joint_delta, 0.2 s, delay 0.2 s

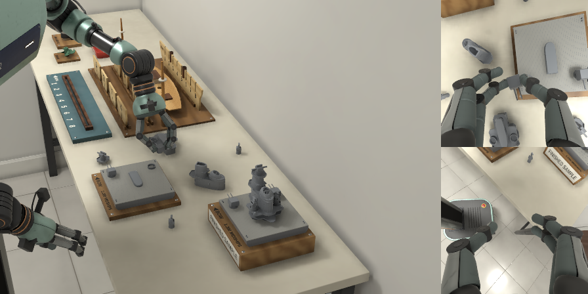R joints -36 41 130 60 -59 18, 300 -201 140, 25 55 -79, 97 -11 23, 57, tips 0 -38 145, 12 37 147, -12 37 147. L joints -35 49 123 49 -54 46, 339 301 105, 33 -30 -89, -87 -45 -17, 21, tips 0 17 146, 12 -27 146, -12 -16 147. Torso joints 837. Base. Camera 880 -1172 1041, -21 83 -52, 97 25 1

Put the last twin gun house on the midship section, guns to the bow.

R500500500500500500501t500500500i500500500m500500500 L497464481540474340485t500491497i500500500m500514495 B500500500
